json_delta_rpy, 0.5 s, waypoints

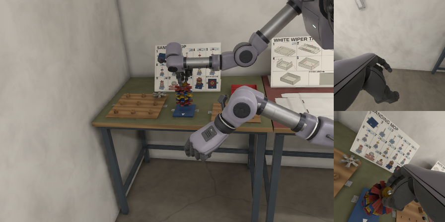R 584 -303 949, 0 0 -100, -21 -98 0, 29, tips 14 24 124, 22 67 125, 5 69 126, -12 43 56, -28 40 51. L 421 295 960, 14 -33 -93, -85 -52 6, 36, tips 15 -11 124, 24 -82 126, 5 -43 74, -11 -40 66, -27 -38 59. Base. Camera 321 984 1494, 24 -85 -47, -97 -22 -10

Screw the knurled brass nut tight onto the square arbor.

{"right": {"position": {"x": -0.4, "y": 1.0, "z": 0.0}, "rotation": {"roll": -0.1, "pitch": 0.2, "yaw": 30.9}, "grip": 0.45, "thumb": {"thumb_x": 1.0, "thumb_y": -6.2, "thumb_z": -0.4}, "index": {"index_x": 1.1, "index_y": 7.6, "index_z": -0.2}, "middle": {"middle_x": 0.0, "middle_y": 5.7, "middle_z": -0.3}, "ring": {"ring_x": 0.0, "ring_y": -1.3, "ring_z": 5.4}, "little": {"little_x": 1.0, "little_y": -2.7, "little_z": 5.9}}, "left": {"position": {"x": -0.2, "y": -0.1, "z": -0.1}, "thumb": {"thumb_x": -0.3, "thumb_y": 0.5, "thumb_z": 0.0}, "index": {"index_x": -0.2, "index_y": -0.5, "index_z": 0.0}, "middle": {"middle_x": 0.0, "middle_y": -0.6, "middle_z": -0.6}, "ring": {"ring_x": 0.0, "ring_y": 0.0, "ring_z": 0.1}, "little": {"little_x": -0.3, "little_y": 0.1, "little_z": 0.1}}, "base": {"forward": 0.1, "left": 0.0, "turn_left": 0.0}}
